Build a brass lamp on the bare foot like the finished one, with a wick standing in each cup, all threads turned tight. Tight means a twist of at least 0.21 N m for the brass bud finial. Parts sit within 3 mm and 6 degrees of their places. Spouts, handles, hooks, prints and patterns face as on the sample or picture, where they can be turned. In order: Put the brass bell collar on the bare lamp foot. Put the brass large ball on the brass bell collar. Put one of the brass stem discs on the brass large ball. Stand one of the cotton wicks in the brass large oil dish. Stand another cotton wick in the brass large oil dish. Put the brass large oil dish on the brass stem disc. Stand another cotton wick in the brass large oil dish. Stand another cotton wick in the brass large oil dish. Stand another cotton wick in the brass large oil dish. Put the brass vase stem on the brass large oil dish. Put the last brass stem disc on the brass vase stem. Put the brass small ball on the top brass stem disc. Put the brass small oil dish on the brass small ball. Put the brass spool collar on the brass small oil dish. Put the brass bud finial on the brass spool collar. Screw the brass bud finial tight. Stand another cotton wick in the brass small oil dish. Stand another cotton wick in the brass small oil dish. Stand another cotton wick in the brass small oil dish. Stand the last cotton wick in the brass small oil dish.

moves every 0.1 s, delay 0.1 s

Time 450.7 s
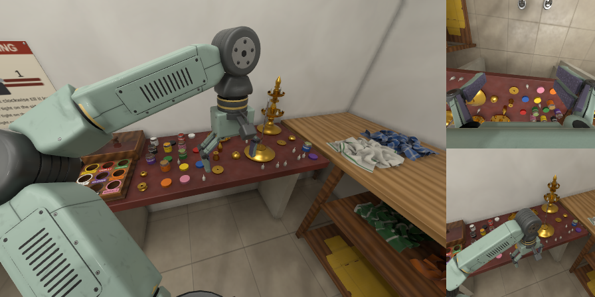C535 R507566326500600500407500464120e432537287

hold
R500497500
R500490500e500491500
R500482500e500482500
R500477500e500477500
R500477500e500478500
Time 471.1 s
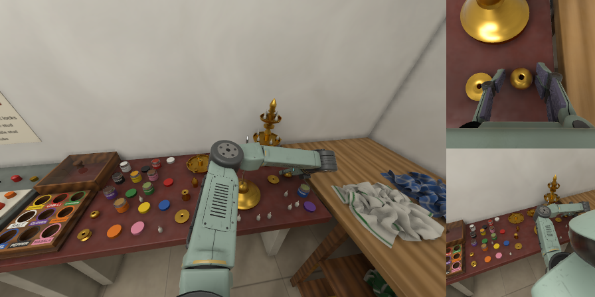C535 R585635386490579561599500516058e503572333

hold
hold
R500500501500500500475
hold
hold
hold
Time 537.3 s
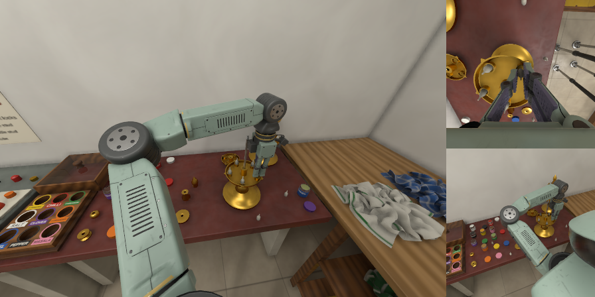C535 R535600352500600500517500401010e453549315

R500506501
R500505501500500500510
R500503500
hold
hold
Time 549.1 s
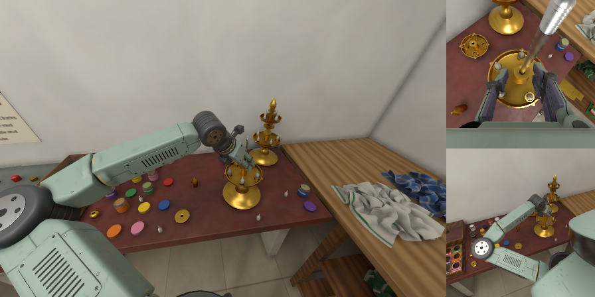C536 R520592355545579541576490436047e417564284

R467483473
R461496475
R458511481499501499500
R457521486
R459525489499500499500
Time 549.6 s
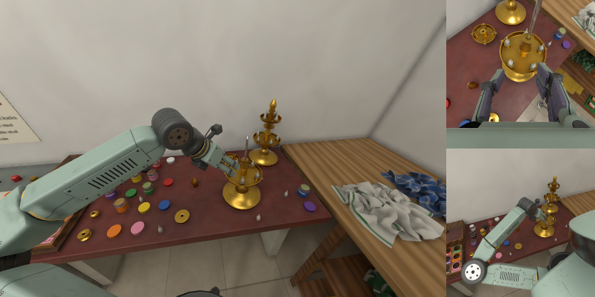C535 R501587342546579541576489435065e408571264

R459526489500500499500
R457527489500500499500e498541463
R458526489499500499500e501538465
R459526490499499499500e503532463
R461527490
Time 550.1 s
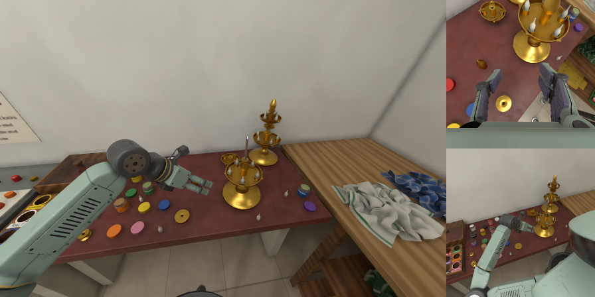C535 R478601336548578540575487435071e406593242

R467531492500500500500
R477534494
R486537496
R493535498
R497527499
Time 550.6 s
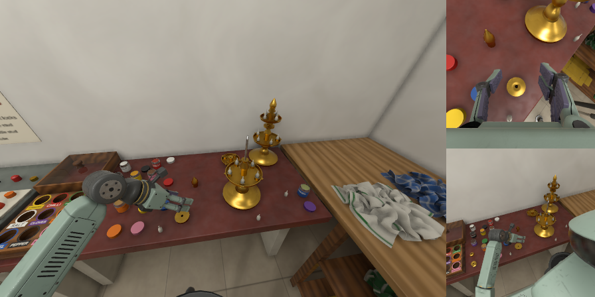C535 R463619332549577541575486435071e410608228

R500517500
R500509500
R500503500
R500501500
hold
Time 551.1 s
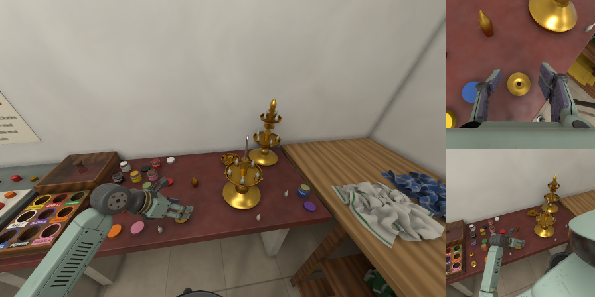C535 R462628332549577541575486435071e412613225

hold
R501508500
R501515500
R500517500
R500515499
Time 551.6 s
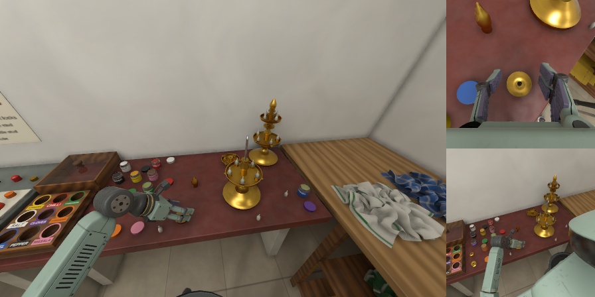C536 R462632332549577541575486435071e413615225

R500511500
R500507500
R500504500
hold
hold
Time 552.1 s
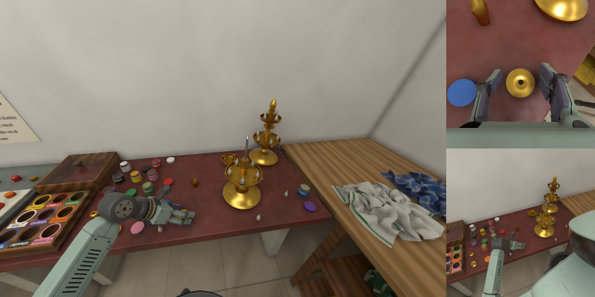C535 R462637332549577541575487435071e414618223

hold
R500500500500500499470
hold
hold
hold
hold
